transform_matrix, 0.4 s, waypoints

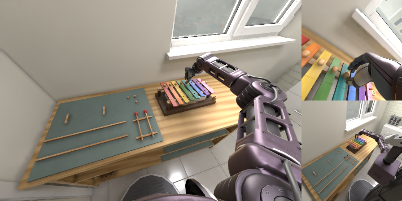R 627 -392 144, 0 0 -100, 98 -20 0, 19, tips 12 24 104, 20 55 105, 6 55 105, -8 34 55, -18 32 49. Base. Head -13 47. Camera 129 -21 552, 66 -15 -73, -22 -97 0
matrix: 0.197 0.980 -0.004 0.627 0.980 -0.197 0.001 -0.392 0.000 -0.004 -1.000 0.144; gripper: 0.019; thumb: 0.012 0.024 0.104; index: 0.020 0.055 0.105; middle: 0.006 0.055 0.105; ring: -0.008 0.034 0.055; little: -0.018 0.032 0.049
base: 0.000 0.000 0.000
head: -0.226 0.824

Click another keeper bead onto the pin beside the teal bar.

matrix: 0.197 0.980 -0.005 0.627 0.980 -0.197 0.002 -0.391 0.001 -0.005 -1.000 0.145; gripper: 0.010; thumb: 0.013 0.029 0.104; index: 0.020 0.051 0.105; middle: 0.006 0.051 0.105; ring: -0.008 0.034 0.056; little: -0.018 0.033 0.050
head: -0.225 0.824
